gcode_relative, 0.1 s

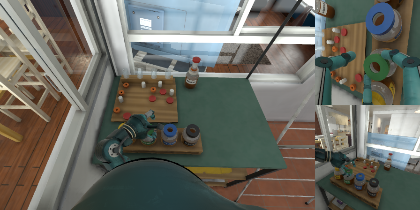R 409 -15 168, 43 -39 -82, -61 54 -58, 63, tips 0 -37 153, 36 21 153, -35 20 153. Base. Head -8 55. Camera 101 -10 761, 57 -8 -82, -14 -99 0

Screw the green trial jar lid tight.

G91 G1 X-0.3 Y-0.6 Z-0.1 A0.4 B0.0 C-0.5 S45.3
M100 (thumb) 0.0 6.7 -2.0
M100 (index) -7.2 -5.1 -2.7
M100 (middle) 8.2 -4.1 -2.7
